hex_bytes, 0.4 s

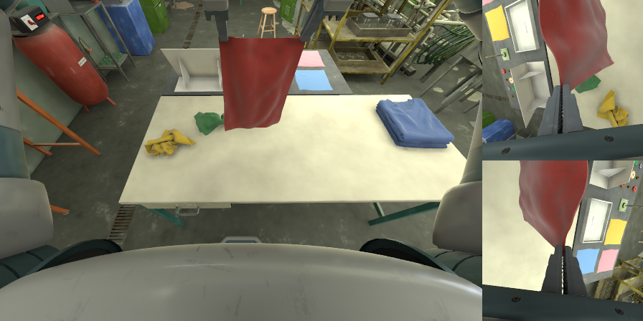R 183 198 542, 0 85 53, -1 -53 85, 3. L -50 197 541, 0 85 53, 1 53 -85, 3. Base. Head 0 58. Camera 1558, 0 85 53, 100 0 0

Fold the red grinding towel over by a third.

80D7FA7FE800800800F577F38067FB800800800F7E800800800800800
